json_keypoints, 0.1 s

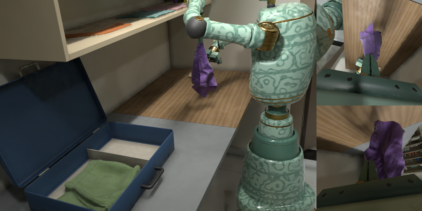R 435 -35 210, 28 80 -52, -95 32 -1, 2. L 404 83 399, 0 -27 -96, 100 1 0, 2. Base. Camera -104 1672 748, 41 -82 -39, -91 -41 -9
{"right": {"points": [401.2, -131.1, 272.3, 445.3, -38.1, 209.7, 424.9, -31.1, 209.5]}, "left": {"points": [403.6, 116.0, 514.7, 414.5, 83.3, 399.2, 392.7, 83.1, 399.3]}, "base": [0.0, 0.0, 0.000]}

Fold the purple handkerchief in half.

{"right": {"points": [398.5, -138.1, 290.4, 437.4, -49.9, 218.3, 418.2, -44.1, 217.9]}, "left": {"points": [398.0, 124.8, 504.8, 408.3, 90.5, 389.8, 388.1, 90.3, 389.8]}}
